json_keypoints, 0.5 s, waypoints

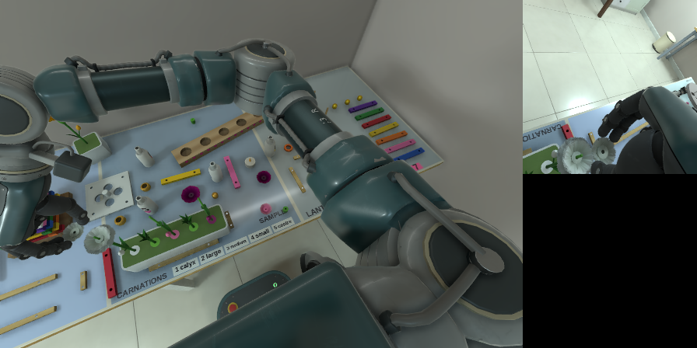R 338 225 252, 3 2 -100, -58 81 0, 27, tips 14 21 124, 24 62 125, 6 65 125, -10 41 59, -22 40 54. Base. Head -26 60. Camera 113 -29 618, 45 -22 -87, -43 -90 0
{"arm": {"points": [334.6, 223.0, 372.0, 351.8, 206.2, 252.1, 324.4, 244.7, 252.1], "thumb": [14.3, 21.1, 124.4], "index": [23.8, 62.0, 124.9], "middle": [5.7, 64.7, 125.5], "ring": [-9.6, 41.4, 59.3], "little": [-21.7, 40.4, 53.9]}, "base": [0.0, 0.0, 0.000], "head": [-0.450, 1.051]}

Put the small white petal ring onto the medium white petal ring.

{"arm": {"points": [336.9, 221.7, 370.9, 349.5, 210.9, 251.0, 330.7, 237.4, 251.0], "thumb": [13.5, 27.0, 123.5], "index": [23.6, 61.6, 125.4], "middle": [6.5, 60.4, 124.4], "ring": [-9.6, 41.5, 59.2], "little": [-21.5, 40.3, 53.8]}, "base": [0.0, -0.2, 0.000], "head": [-0.450, 1.050]}
